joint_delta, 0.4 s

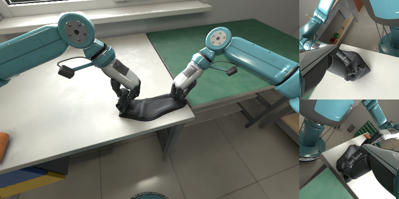R joints 90 35 -73 84 116 -84 -74, 516 -110 817, -4 8 -100, -50 86 9, 3, tips 16 27 124, 21 45 124, 6 45 124. L joints 97 37 -73 106 103 -76 -33, 474 75 867, 1 9 -100, 19 98 9, 2, tips 14 -32 125, 21 -49 125, 6 -48 126. Torso joints 149. Base. Head 0 52. Camera 217 0 1192, 62 0 -79, 0 -100 0

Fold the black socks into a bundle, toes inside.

R510503480499511510495497t501524493i498487493m499494497 L536386414482383479676498t504473490i498516492m499509495
